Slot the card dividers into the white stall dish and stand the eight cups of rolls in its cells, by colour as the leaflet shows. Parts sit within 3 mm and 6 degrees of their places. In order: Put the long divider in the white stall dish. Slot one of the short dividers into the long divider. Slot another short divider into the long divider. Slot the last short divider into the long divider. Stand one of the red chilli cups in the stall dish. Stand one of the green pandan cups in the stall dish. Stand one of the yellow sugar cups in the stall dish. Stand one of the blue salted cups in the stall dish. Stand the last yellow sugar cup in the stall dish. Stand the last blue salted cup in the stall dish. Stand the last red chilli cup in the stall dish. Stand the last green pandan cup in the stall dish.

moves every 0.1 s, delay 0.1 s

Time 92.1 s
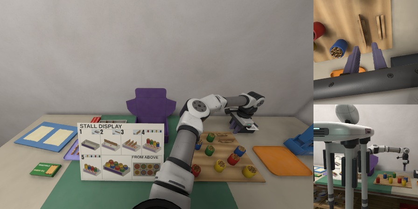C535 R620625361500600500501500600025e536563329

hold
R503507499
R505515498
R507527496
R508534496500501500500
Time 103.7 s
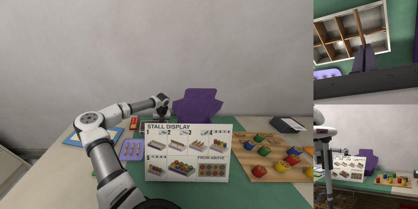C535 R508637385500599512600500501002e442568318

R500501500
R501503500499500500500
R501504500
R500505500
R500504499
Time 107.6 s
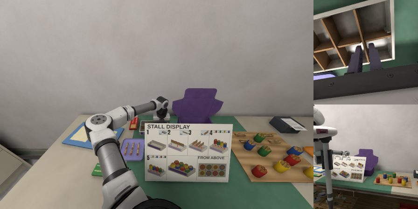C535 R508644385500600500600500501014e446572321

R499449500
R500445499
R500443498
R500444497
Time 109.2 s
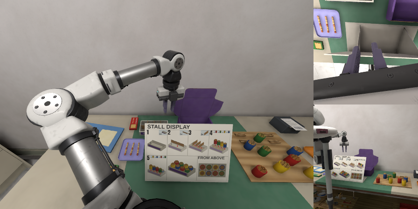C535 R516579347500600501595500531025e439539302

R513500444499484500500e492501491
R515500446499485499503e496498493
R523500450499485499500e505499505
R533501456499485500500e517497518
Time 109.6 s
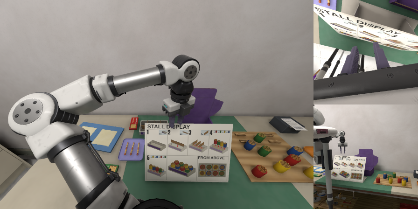C535 R522578324500600501586500551031e437538300

R544501468499485500500e532498533
R552501479499484500505e545502544
R556500490499484499500e554506547
R558501496500485499503e558505541
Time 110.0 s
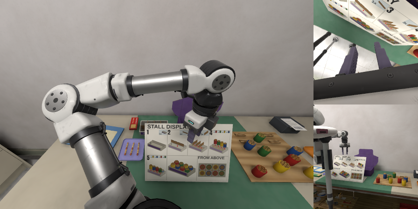C535 R540578312499600500573500569036e455538316

R558500499500485499500e561506535
R558500499500485500503e560501526
R558500500500485500500e560502521
R558501500500485499503e558498514
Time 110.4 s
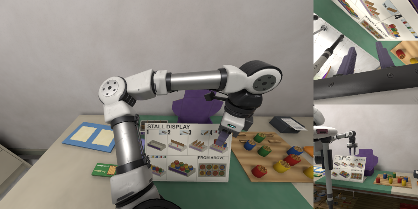C535 R564578311499600500556501583042e480539327

R558501500500485499500e558502511
R558501500501485499503e559504507
R558501499501485500500e557502501
R558501500500485500503
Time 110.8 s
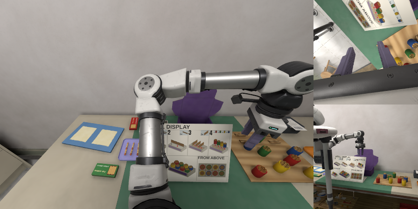C535 R587578310500600499537501593048e505539329

R558500500500485499500
R557501500501485499503
R557503500501485499500
R556506500501486499500
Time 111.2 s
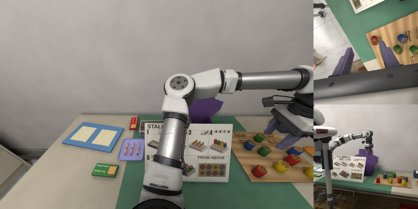C535 R611578309499600499516501599054e527538324

R549517501501490499500
R539530501501494499500
R524544501500497499500
R512552501
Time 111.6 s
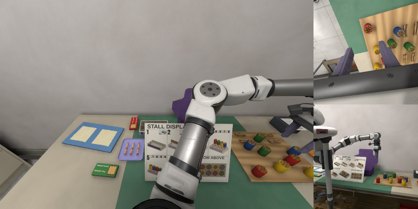C535 R629587309500600500503500600054e542544320

R504557501
R501557501
R500554500
R499547500
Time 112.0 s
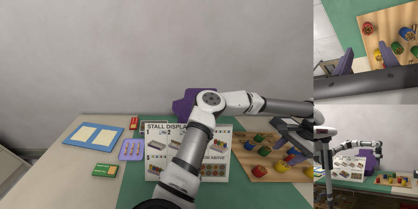C535 R631610309500600500502500600054e543554323

R499535500
R500523500
R500511499
R500504499
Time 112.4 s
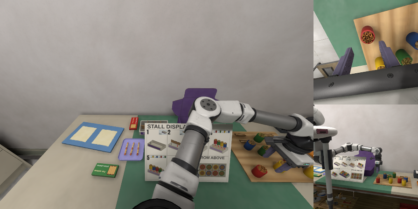C535 R631623309500600500502500600054e543559325

hold
hold
R500505502
R500512503500500501500
R500523504
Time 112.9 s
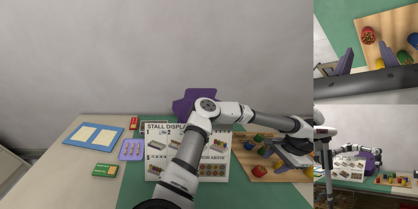C535 R631625310500600500502500600054e543560325

R501530503
R500531502
R500527502
R500521501
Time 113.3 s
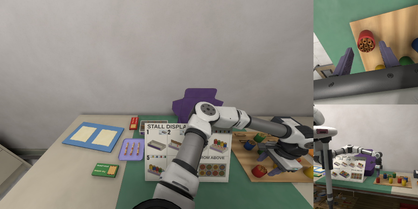C535 R631636311499600500502500600054e544566325

R500514500
R500507500
hold
R500500500
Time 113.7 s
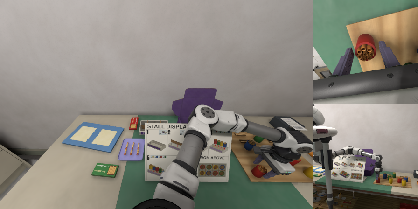C535 R631641311500600500502500600054e544568326

R500500500500500500482
hold
hold
hold
hold
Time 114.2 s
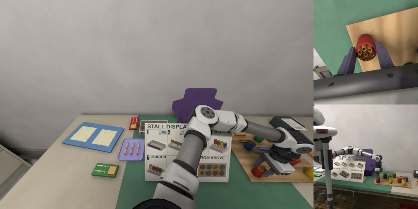C535 R631641311499600500502500600040e544568326

hold
R500500500500500500495
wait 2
R500492500
R500483500501500499500
R500470500
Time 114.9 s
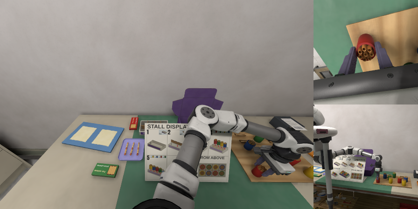C535 R631639311500600500502500600038e544566326

R500461501
R499458506
R497463513
R493472528
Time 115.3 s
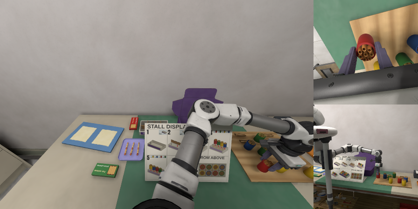C535 R631624312501600501502499600038e542559325

R489480543
R487489553
R487496555
R486500556
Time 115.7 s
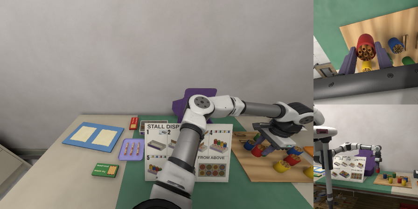C535 R627616330501600500502500600038e536558328

R486500556
R486500556500499500500
R486500556
R482500555
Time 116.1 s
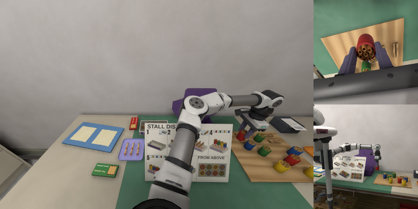C535 R621616353501600500502500600038e535561329

R476500551
R465500542
R455500532501499500500
R448499519
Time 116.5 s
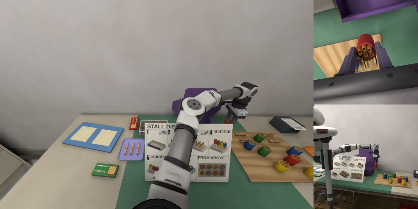C535 R609617373501600500502500600038e527562332

R445499509
R443499503
R442500501
R442500500
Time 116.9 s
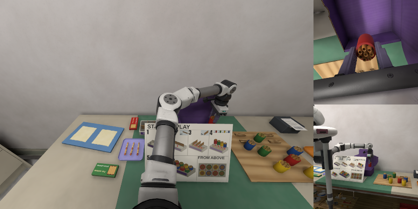C535 R587616377501600501501499600038e503559336

R443500500499499500500
R443499500
R443500501
R442500501
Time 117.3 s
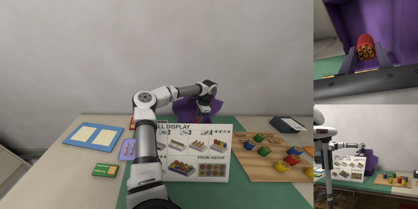C535 R563616378501600501500499600038e481557334

R442500501
R443500501
R443500501499499501500
R443500501
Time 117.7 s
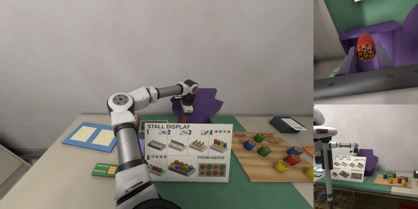C535 R539617378501600501500499600038e462556327

R443500501500499500500
R443500505
R444500510
R447500518
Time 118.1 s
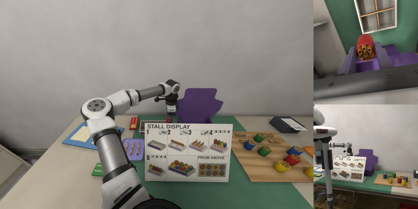C535 R515617380501600501499499600038e447557319

R450501525
R456502531
R464502532
R475501526
